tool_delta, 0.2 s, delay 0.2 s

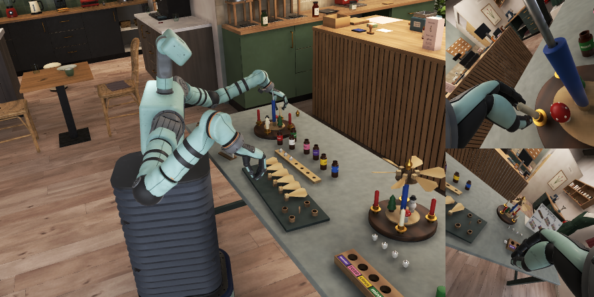R 35 617 1024, 0 100 0, 100 0 -1, 0, tips 12 36 104, 18 44 105, 3 41 105. L 232 833 2065, 2 100 -5, -100 2 8, 21, tips 12 -22 104, 18 -57 105, 4 -55 105. Base. Camera 928, -4 45 89, 100 10 0

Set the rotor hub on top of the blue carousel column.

R500500500500500500500t500504499i500498499m500499499 L501499477500500500501t500500500i500501500m500500500 B500500500
